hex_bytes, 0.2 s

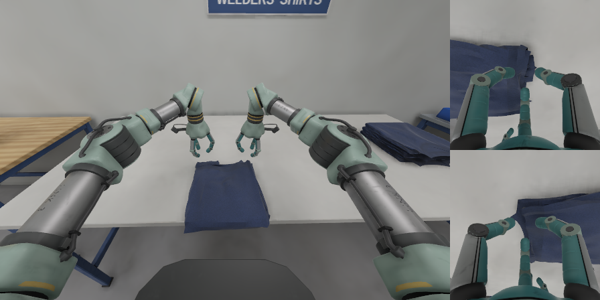R 108 393 542, -4 100 7, -57 4 -82, 41, tips 0 -28 146, 25 14 146, -25 14 146. L -106 393 540, 3 100 7, -58 -4 81, 40, tips 0 28 147, 24 -14 147, -24 -14 147. Base. Head 0 36. Camera 497, 0 59 81, 100 0 0

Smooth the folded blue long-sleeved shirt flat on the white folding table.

7FF81275B7F68277FFB6A8008008008008008008008008007F47E8764809828800B7B800800800800800800800800800800800800800800
